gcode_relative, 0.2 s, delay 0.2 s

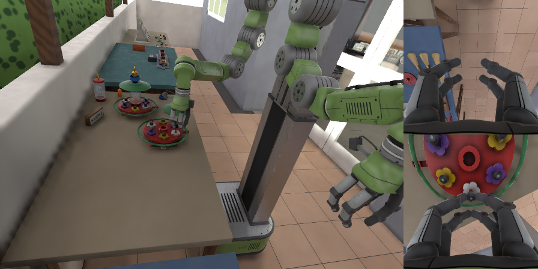R 422 48 103, 0 0 -100, -54 -84 0, 11, tips 18 -12 146, 18 15 146, -18 6 144, -18 -6 144. L 134 655 269, 0 0 -100, -100 3 0, 36, tips 18 26 146, 18 -26 146, -18 -26 146, -18 26 146. Base. Camera 544 878 611, -22 -81 -54, -97 18 13

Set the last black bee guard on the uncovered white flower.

T1 G91 G1 X-0.3 Y0.4 Z-6.6 A0.0 B0.0 C0.0 S0.0
T2 G91 G1 X0.0 Y0.0 Z0.0 A0.0 B0.0 C0.0 S36.1
